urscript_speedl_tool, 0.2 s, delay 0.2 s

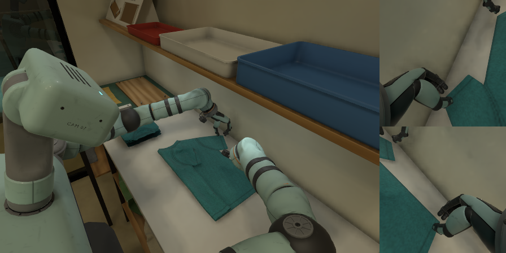R 225 572 510, 2 100 2, 80 -3 60, 18, tips 13 25 104, 18 55 105, 4 55 106. L 133 572 762, 1 100 0, -99 1 -12, 18, tips 12 -24 104, 18 -55 105, 3 -54 105. Base. Camera 609, -1 57 82, 100 1 0

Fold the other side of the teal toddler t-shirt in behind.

speedl(in_tool([-0.002, 0.001, 0.031, -0.09, 0.01, 0.00]), a=5) # right
rq_move(199) # right
set_thumb([0.000, 0.000, 0.000]) # right
set_index([0.000, 0.000, 0.000]) # right
set_middle([0.000, 0.000, 0.000]) # right
speedl(in_tool([0.001, 0.003, 0.032, 0.04, -0.02, 0.04]), a=5) # left
rq_move(198) # left
set_thumb([0.000, 0.000, 0.000]) # left
set_index([0.000, 0.000, 0.000]) # left
set_middle([0.000, 0.000, 0.000]) # left
set_base([0.000, 0.000, 0.00])
